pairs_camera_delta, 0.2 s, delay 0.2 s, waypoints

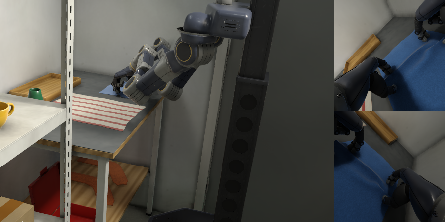R -161 -147 1980, -12 93 35, -99 -14 6, 37, tips 15 21 124, 24 72 126, 6 74 125, -10 40 66, -21 39 59. L -206 -91 1815, -11 93 35, 91 24 -34, 38, tips 15 -20 124, 24 -73 126, 6 -72 125, -10 -40 65, -22 -39 59. Base. Camera 569, 10 -93 -34

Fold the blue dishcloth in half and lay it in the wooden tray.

R: position x=+0 y=+5 z=+2 rotation rx=-0.3 ry=+0.2 rz=+0.0 grip=-28 thumb thumb_x=+2 thumb_y=+21 thumb_z=-5 index index_x=-1 index_y=-11 index_z=-3 middle middle_x=+0 middle_y=-10 middle_z=-3 ring ring_x=+0 ring_y=+0 ring_z=-3 little little_x=+1 little_y=+0 little_z=-3 | L: position x=+0 y=+5 z=+1 rotation rx=-0.7 ry=+0.1 rz=-0.1 grip=-33 thumb thumb_x=+2 thumb_y=-24 thumb_z=-6 index index_x=-1 index_y=+11 index_z=-3 middle middle_x=+0 middle_y=+10 middle_z=-3 ring ring_x=+0 ring_y=+0 ring_z=-3 little little_x=+1 little_y=+0 little_z=-3 | base forward=+0 left=+0 turn_left=+0.0
